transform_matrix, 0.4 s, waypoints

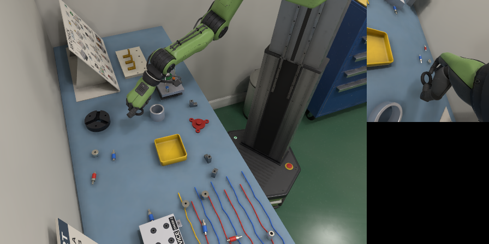R 573 -344 111, 0 -34 -94, 100 1 0, 20, tips 17 22 107, 17 70 108, 6 44 65, -10 42 57. Base. Camera 1089 240 927, -53 -38 -76, -59 81 1
matrix: -0.009 1.000 0.003 0.573 0.940 0.010 -0.341 -0.344 -0.341 0.000 -0.940 0.111; gripper: 0.020; thumb: 0.017 0.022 0.107; index: 0.017 0.070 0.108; middle: 0.006 0.044 0.065; ring: -0.010 0.042 0.057
base: 0.000 0.000 0.000

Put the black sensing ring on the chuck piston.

matrix: -0.011 1.000 0.003 0.574 0.940 0.011 -0.340 -0.342 -0.340 -0.001 -0.940 0.111; gripper: 0.005; thumb: 0.017 0.025 0.106; index: 0.018 0.065 0.107; ring: -0.010 0.041 0.058
base: 0.000 0.000 -0.057
